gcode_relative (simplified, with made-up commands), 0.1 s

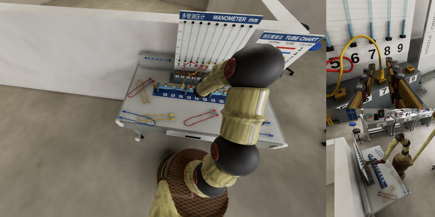R 730 -119 147, 86 -46 -22, -47 -88 2, 23. Base. Camera 45 197 747, 49 5 -87, 10 -100 0

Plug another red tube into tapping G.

G91 G1 X-14.6 Y8.2 Z17.6 A0.9 B1.1 C0.0 S30.0
